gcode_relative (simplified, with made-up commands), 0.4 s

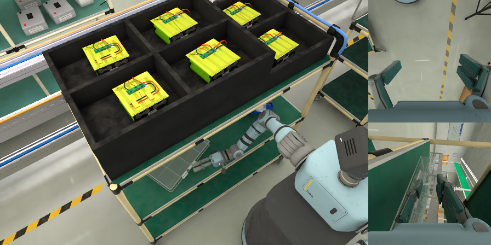R 315 -494 683, 96 -23 -17, 18 3 98, 32. L 552 212 734, 0 0 -100, 0 100 0, 120. Camera 645 41 2032, -27 -50 -82, -84 54 -6

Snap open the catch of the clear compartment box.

T1 G91 G1 X26.3 Y-12.5 Z-27.7 A0.0 B0.0 C0.0 S31.0
